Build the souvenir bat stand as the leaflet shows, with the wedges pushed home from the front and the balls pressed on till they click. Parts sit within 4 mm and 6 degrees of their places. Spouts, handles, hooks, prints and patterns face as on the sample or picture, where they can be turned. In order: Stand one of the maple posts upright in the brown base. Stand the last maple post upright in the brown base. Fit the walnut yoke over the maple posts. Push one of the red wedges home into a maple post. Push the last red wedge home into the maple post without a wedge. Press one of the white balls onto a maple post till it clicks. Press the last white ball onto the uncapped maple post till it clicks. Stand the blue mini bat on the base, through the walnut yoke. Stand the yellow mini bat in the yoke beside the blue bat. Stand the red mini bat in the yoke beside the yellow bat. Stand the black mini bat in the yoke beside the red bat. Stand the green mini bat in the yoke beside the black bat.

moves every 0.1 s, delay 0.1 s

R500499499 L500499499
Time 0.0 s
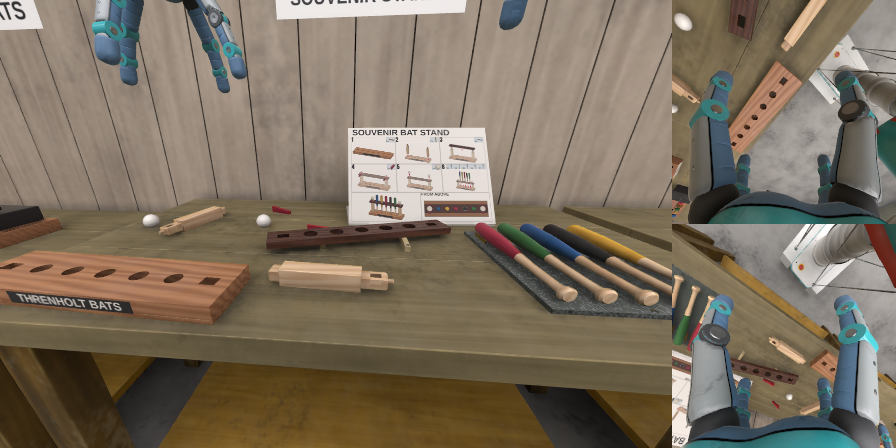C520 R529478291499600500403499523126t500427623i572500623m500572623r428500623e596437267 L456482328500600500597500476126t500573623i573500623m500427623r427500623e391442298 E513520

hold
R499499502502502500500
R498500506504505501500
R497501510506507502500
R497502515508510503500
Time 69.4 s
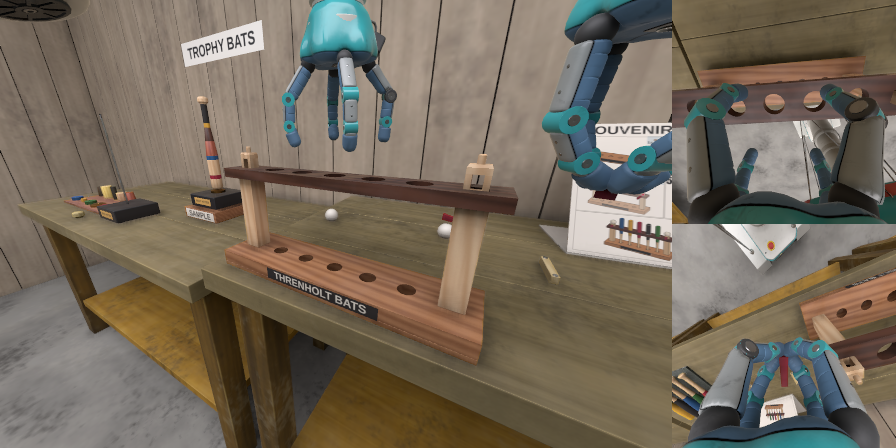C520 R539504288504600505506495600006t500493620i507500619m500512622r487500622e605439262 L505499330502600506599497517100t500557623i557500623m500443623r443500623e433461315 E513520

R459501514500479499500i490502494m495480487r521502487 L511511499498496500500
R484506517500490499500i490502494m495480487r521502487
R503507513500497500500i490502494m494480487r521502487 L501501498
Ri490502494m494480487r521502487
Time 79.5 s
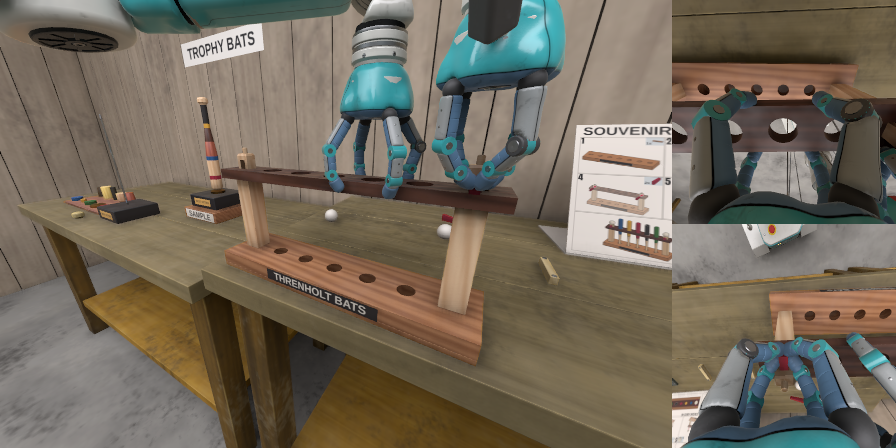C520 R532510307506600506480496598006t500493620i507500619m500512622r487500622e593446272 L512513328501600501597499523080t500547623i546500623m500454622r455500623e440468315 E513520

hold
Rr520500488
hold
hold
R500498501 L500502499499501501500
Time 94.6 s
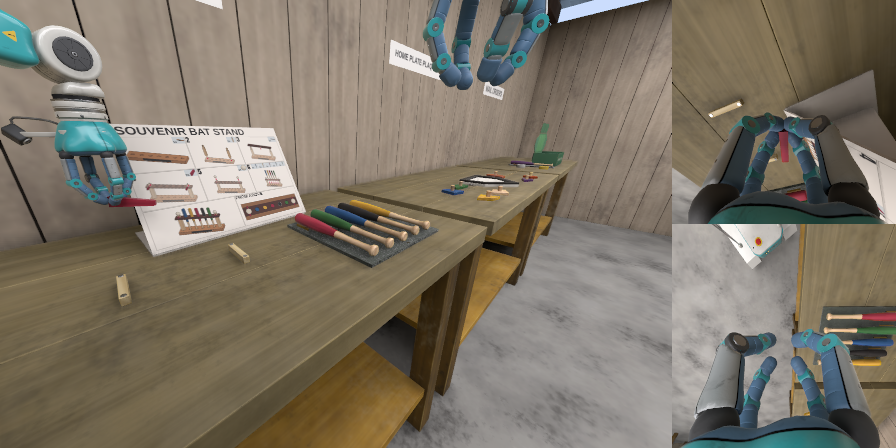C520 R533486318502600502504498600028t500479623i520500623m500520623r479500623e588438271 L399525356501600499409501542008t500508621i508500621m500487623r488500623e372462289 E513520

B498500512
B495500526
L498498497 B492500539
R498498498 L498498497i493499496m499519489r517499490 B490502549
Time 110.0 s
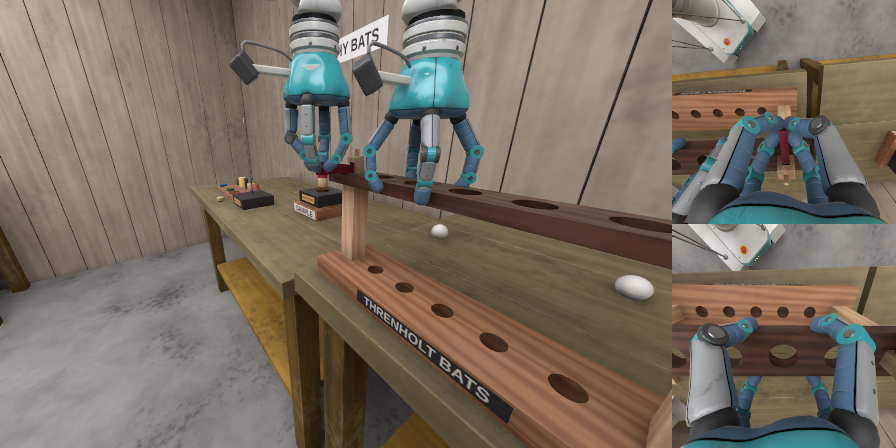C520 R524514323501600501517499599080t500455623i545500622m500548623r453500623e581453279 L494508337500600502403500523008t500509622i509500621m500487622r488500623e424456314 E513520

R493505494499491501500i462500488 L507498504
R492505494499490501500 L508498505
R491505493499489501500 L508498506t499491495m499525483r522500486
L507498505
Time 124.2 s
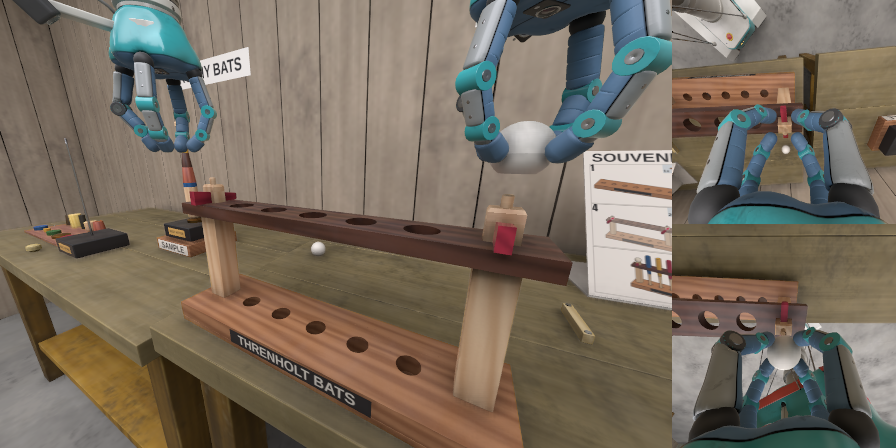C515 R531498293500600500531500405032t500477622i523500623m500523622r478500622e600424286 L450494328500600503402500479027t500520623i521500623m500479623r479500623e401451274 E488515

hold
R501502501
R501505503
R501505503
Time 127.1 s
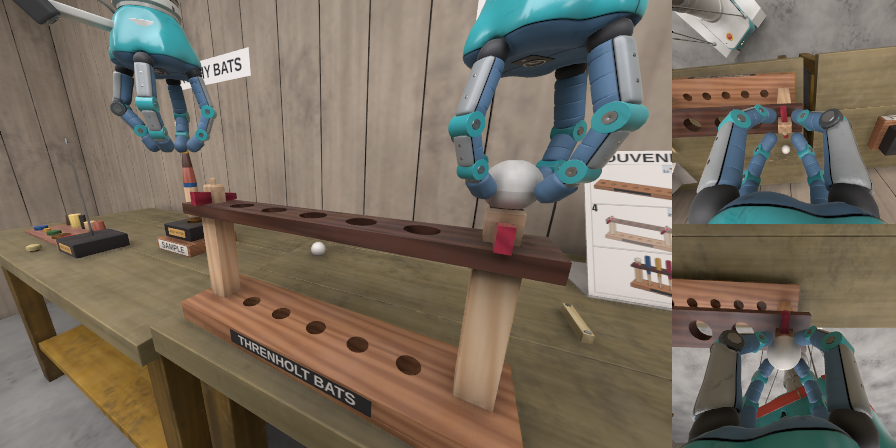C515 R531504295500600500531500405037t500475622i525500623m500525623r475500623e600427288 L450494328500600503402500479027t500520623i521500623m500479623r479500623e401451274 E488515

Ri502500500m500502500r498500500
R500498499t500499500i502500500m500502500r498500500
Rt500499500i502500500m500502500r498500500
Rt500498500
R500497499
R500492499r499500500
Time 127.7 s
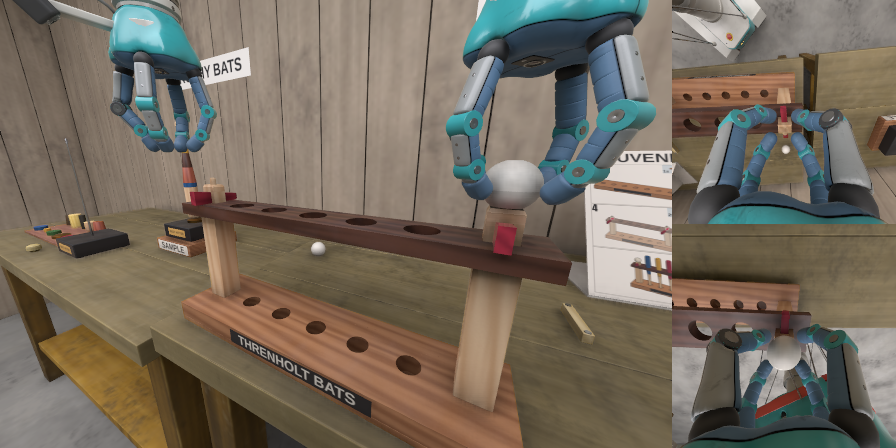C515 R531504295500600500531500405042t500472622i528500623m500528623r472500623e600427288 L450494328500600503402500479027t500520623i521500623m500479623r479500623e401451274 E488515

R500487499
R501485499m500501500
R501486499
hold
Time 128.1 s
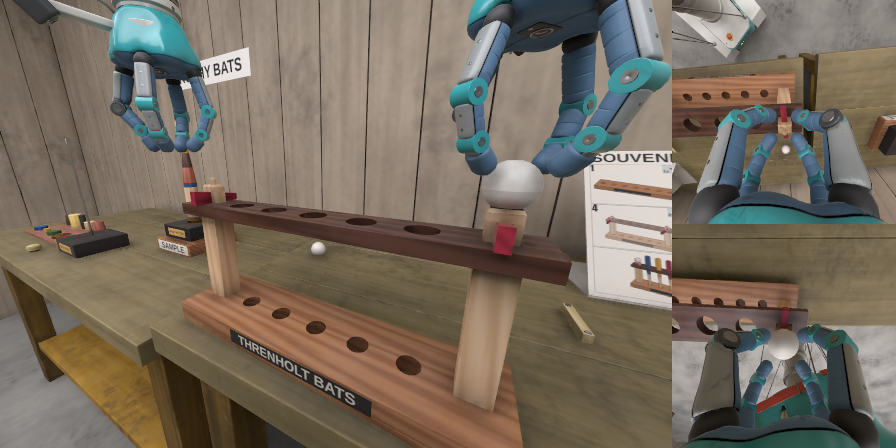C515 R531498295500600500531500405044t500471622i528500623m500529623r471500623e601426287 L450494328500600503402500479027t500520623i521500623m500479623r479500623e401451274 E488515

R500497499
hold
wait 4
R501500499
hold
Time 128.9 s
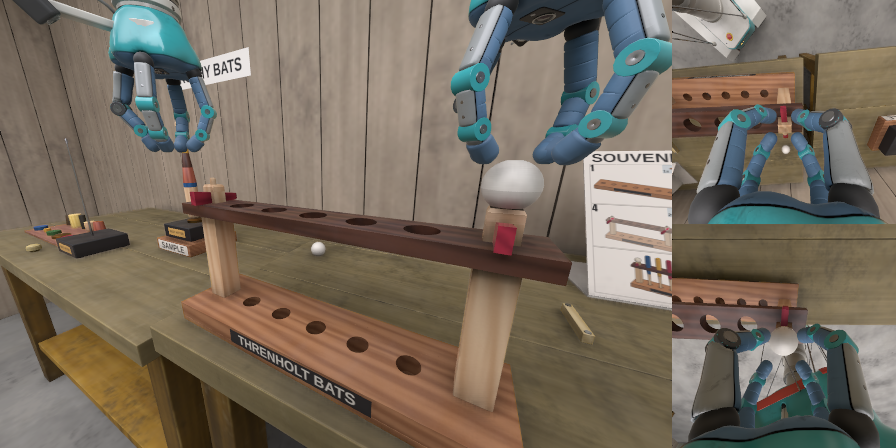C515 R531498295500600500531500405044t500471622i528500623m500529623r471500623e601426286 L450494328500600503402500479027t500520623i521500623m500479623r479500623e401451274 E488515

hold
Ri499500500m500499500r501500500
R500499500t500508500i490500500m500491500r510500500
R499500500499501500500t500510500i489500500m500489500r511500500
R499502499t500510501i493500500m500490500r510500500
R500503499t500505498i490500496m500490496r510500496
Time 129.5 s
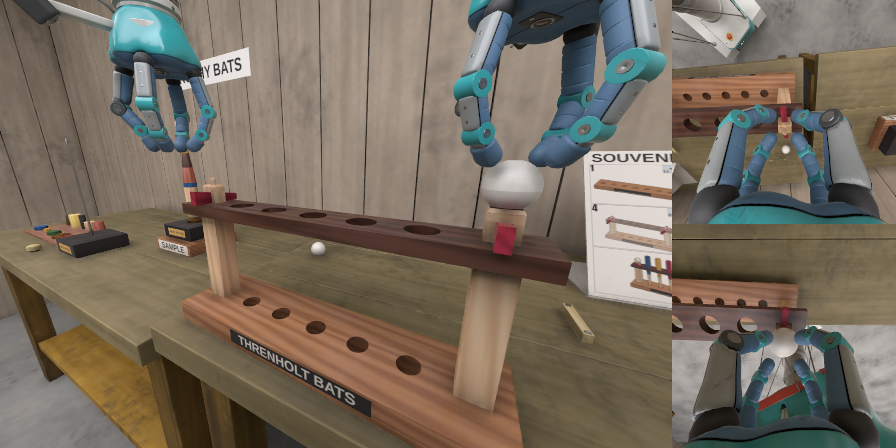C515 R531498295500600500530500405033t500477623i522500623m500523623r477500623e601426287 L450494328500600503402500479027t500520623i521500623m500479623r479500623e401451274 E488515

R500504499t500501500i497500500m500497500r503500500
R500505499t500505498i492500497m500492497r508500497
R500505499m500494498r506500498
R500507499
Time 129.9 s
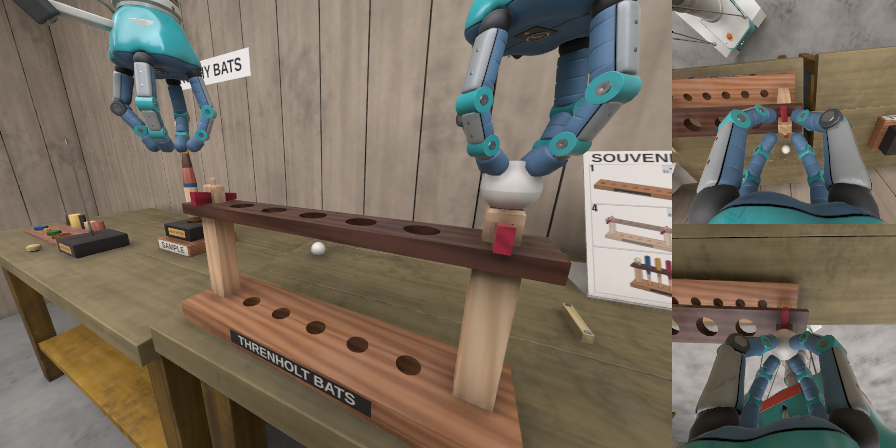C515 R531500295500600500530500405021t500482622i517500622m500516622r484500622e600426288 L450494328500600503402500479027t500520623i521500623m500479623r479500623e401451274 E488515

R500509499
R501510499
hold
R501510500
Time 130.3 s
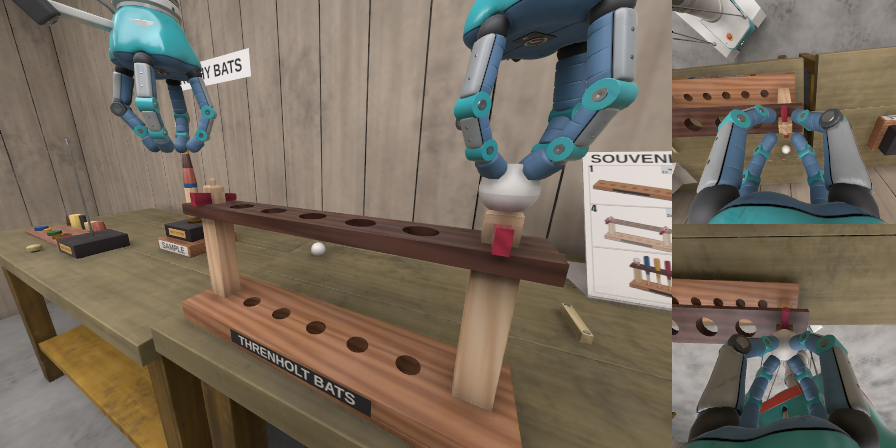C515 R531501295500600500530500405020t500483622i517500621m500516621r484500621e600427288 L450494328500600503402501479027t500520623i521500623m500479623r479500623e401451274 E488515

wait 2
R501508499t500503499i495500499m500495499r505500499
R501505499t500499500i499500500m500499500r501500500
R501501499t500496501i503500502m500504502r496500502
R500496499t500495501i505500502m500506502r494500502
R500493499t500495501i505500502m500506502r494500502
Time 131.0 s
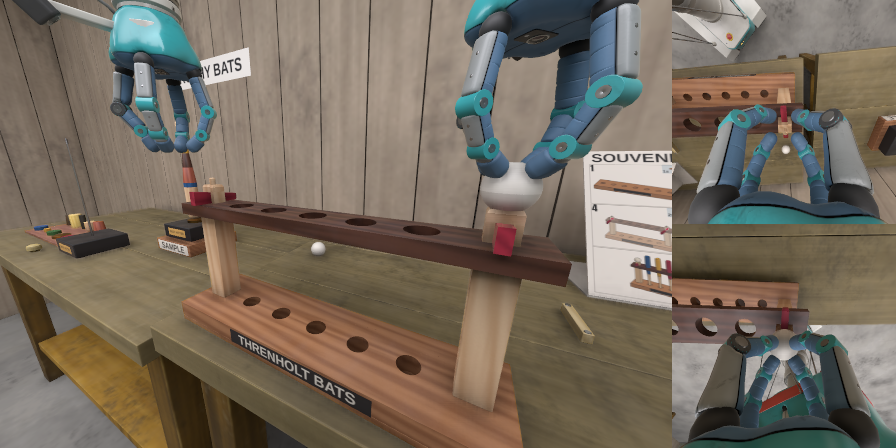C515 R531500295500600500530499405021t500482622i517500622m500517622r484500622e600427288 L450494328500600503402500479027t500520623i521500623m500479623r479500623e401451274 E488515

R500493499t500498501i504500501
R500495499501501501500i502500500m500501500r498500500
hold
R500499500500500500500
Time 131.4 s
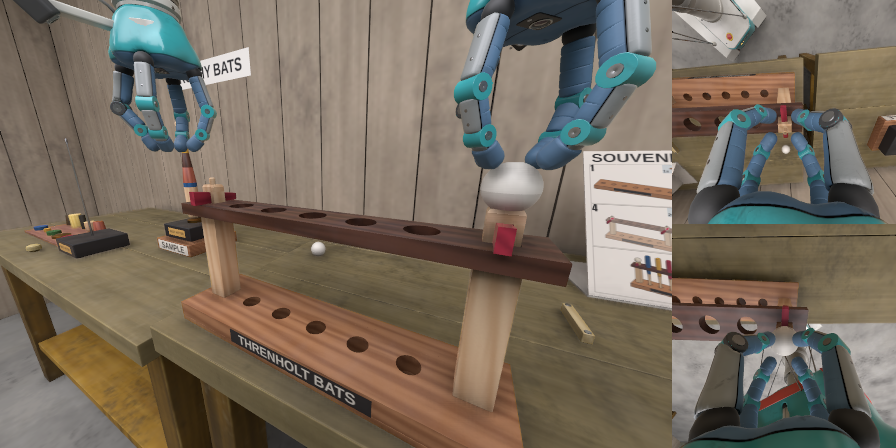C515 R531498295499600500529500404030t500478624i522500623m500522623r478500623e601426287 L450494328500600503402500479027t500520623i521500623m500479623r479500623e401451274 E488515

hold
R500499499
R501498498i499500500 L499498498
R501492498 L495495492
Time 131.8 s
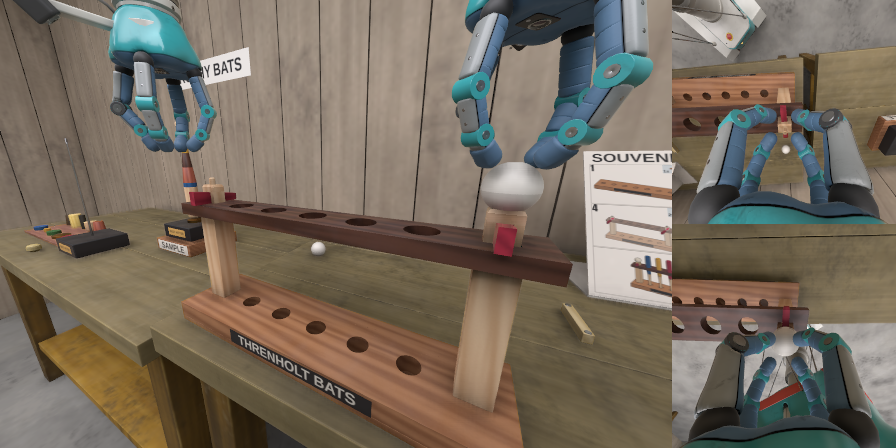C515 R531498295500600500529500404030t500478624i522500623m500521623r478500623e601426287 L450494328500600503402500479027t500520623i521500623m500479623r479500623e401451274 E488515

R500484499 L489492484
R500473499e502491490 L481486474
R500466498 L475483467
R500470498 L478484470
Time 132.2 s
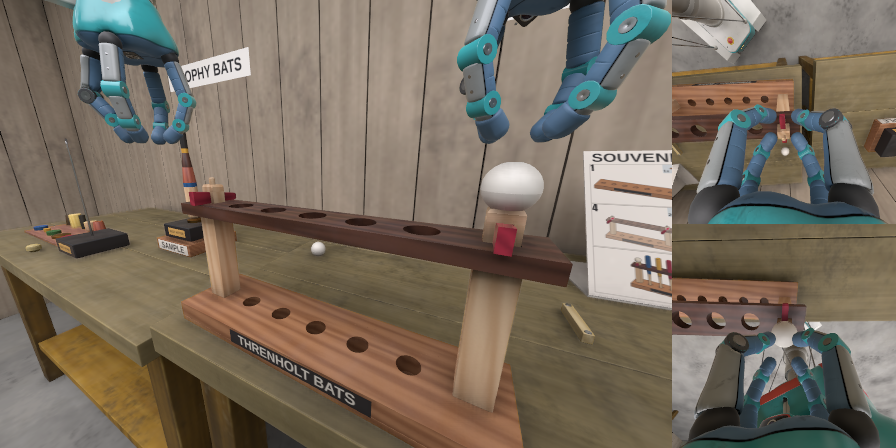C515 R531492295500600500529500404030t500478624i521500623m500521623r478500623e602424284 L445491322500600503402500479027t500520623i521500623m500479623r479500623e394449269 E488515

R500481498 L486489480
R501491500500499500500 L494495490
L498498497
hold
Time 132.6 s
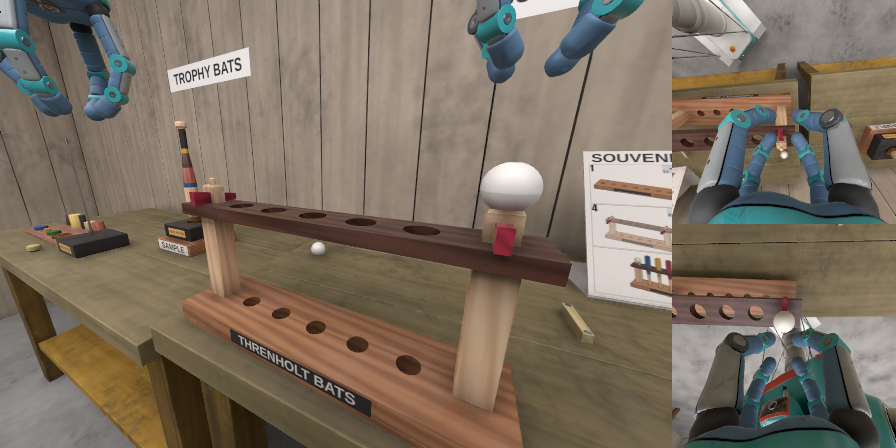C515 R531483295500600500530500405030t500478624i521500623m500521623r478500623e602422282 L438486313500600503402501479027t500520623i521500623m500479623r479500623e386447262 E488515

R500499499
hold
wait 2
L501499500
hold
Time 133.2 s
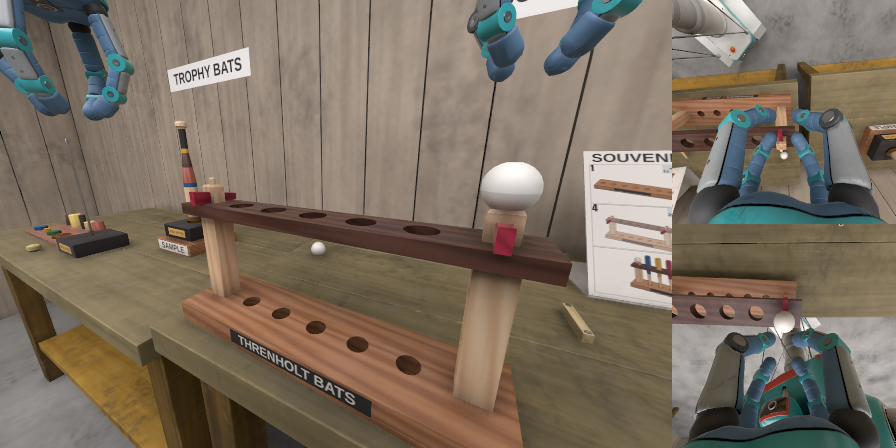C515 R531483295500600500530500405030t500478624i521500623m500521623r478500623e602422282 L438486313500600503402500479027t500520623i521500623m500479623r479500623e386447263 E488515

hold
hold
B496500504
B484500516
B470499530
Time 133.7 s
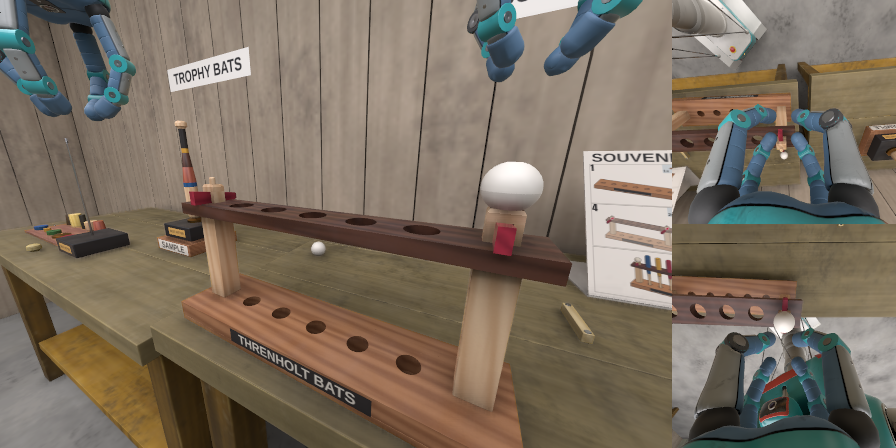C515 R531483295500600500530500405030t500478624i521500623m500521623r478500623e603422281 L438487313500600502402500479027t500520623i521500623m500479623r479500623e386447262 E488515

L500496493 B463500537
R500497496 B468502533
R500500502 B481503527
B494502521
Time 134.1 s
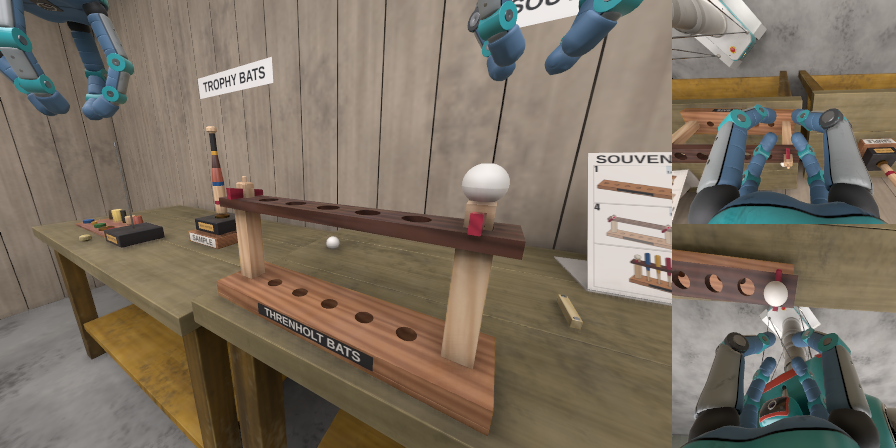C515 R531483295500600501530501405030t500478624i521500623m500521623r478500623e602422283 L438486313500600503402500479027t500520623i521500623m500479623r479500623e385447264 E488515

B500502521
B503502530
B505503540
B506505549
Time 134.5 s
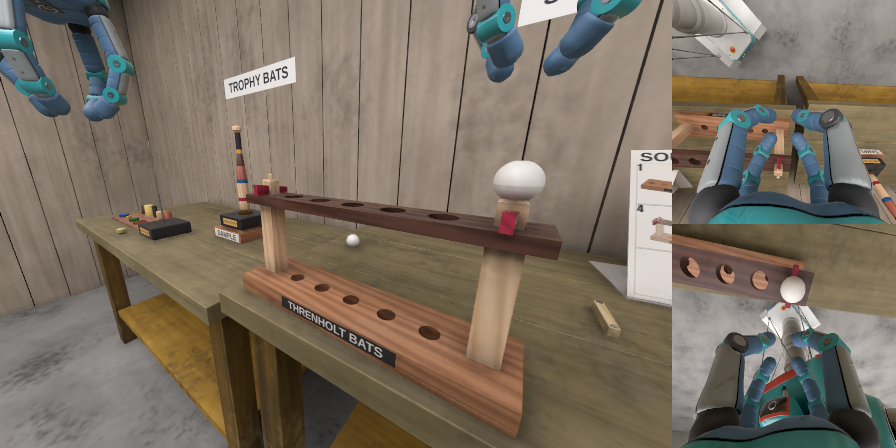C515 R531483295500600500530500405030t500478624i521500623m500521623r478500623e602422282 L438486313500600503402500479027t500520623i521500623m500479623r479500623e385447262 E488515

B507506558
R499499500 L499499500 B507507564
B507510561
B508513560
